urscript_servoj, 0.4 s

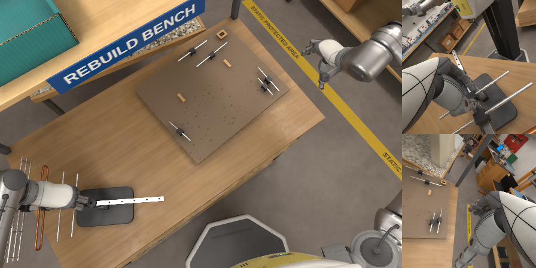R joints 69 73 -38 99 -107 86 -141, 632 -297 275, 0 0 -100, 100 0 0, 104, tips 9 -10 133, 25 112 135, 7 113 135, -11 113 131. L joints 75 107 -81 103 144 -85 -97, 411 513 158, -3 -1 -100, 23 97 -2, 12, tips 16 -35 134, 26 -64 135, 7 -63 135, -11 -47 60. Torso joints 611. Base. Camera 252 154 1098, 29 -7 -95, -23 -97 0
servoj([1.2042, 1.2790, -0.6662, 1.7331, -1.8618, 1.4966, -2.4666]) # right
rq_move(0) # right
set_thumb([0.009, -0.010, 0.133]) # right
set_index([0.025, 0.112, 0.135]) # right
set_middle([0.007, 0.113, 0.135]) # right
set_ring([-0.011, 0.113, 0.131]) # right
servoj([1.3156, 1.8653, -1.4114, 1.8037, 2.5076, -1.4831, -1.6843]) # left
rq_move(225) # left
set_thumb([0.016, -0.035, 0.134]) # left
set_index([0.026, -0.064, 0.135]) # left
set_middle([0.007, -0.063, 0.135]) # left
set_ring([-0.011, -0.047, 0.060]) # left
set_torso([0.611])
set_base([0.000, 0.000, 0.0000])

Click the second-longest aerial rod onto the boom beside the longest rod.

servoj([1.2039, 1.2823, -0.6643, 1.7365, -1.8598, 1.4969, -2.4655]) # right
servoj([1.3219, 1.8716, -1.4006, 1.8073, 2.5127, -1.4951, -1.6740]) # left
rq_move(255) # left
set_thumb([0.018, -0.059, 0.126]) # left
set_index([0.024, -0.054, 0.132]) # left
set_middle([0.006, -0.051, 0.130]) # left
set_ring([-0.011, -0.046, 0.060]) # left
set_base([0.000, 0.000, -0.0003])
